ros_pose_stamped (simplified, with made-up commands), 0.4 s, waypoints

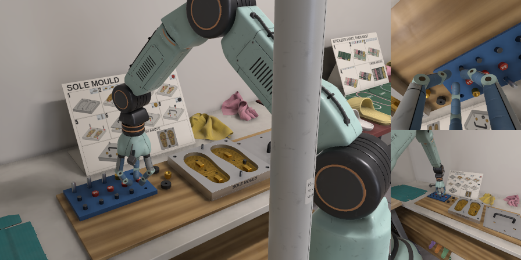R 504 146 71, 0 0 -100, 87 49 0, 21, tips 0 -19 147, 16 9 146, -16 9 147. Base. Camera -297 527 657, 73 -53 -44, -58 -82 3
pose: {position: {x: 0.5039, y: 0.1461, z: 0.0707}, orientation: {x: 0.503, y: 0.864, z: -0.001, w: 0.003}}
gripper: {position: 0.0209}
thumb: {thumb_x: 0.0000, thumb_y: -0.0186, thumb_z: 0.1468}
index: {index_x: 0.0158, index_y: 0.0090, index_z: 0.1464}
middle: {middle_x: -0.0161, middle_y: 0.0092, middle_z: 0.1467}
base: {forward: 0.0000, left: 0.0000, turn_left: 0.000}

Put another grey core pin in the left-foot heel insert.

pose: {position: {x: 0.5059, y: 0.1606, z: 0.0634}, orientation: {x: 0.503, y: 0.864, z: 0.003, w: 0.002}}
gripper: {position: 0.0208}
thumb: {thumb_x: 0.0000, thumb_y: -0.0187, thumb_z: 0.1468}
index: {index_x: 0.0160, index_y: 0.0090, index_z: 0.1464}
middle: {middle_x: -0.0163, middle_y: 0.0092, middle_z: 0.1467}
base: {forward: -0.0001, left: -0.0002, turn_left: 0.000}
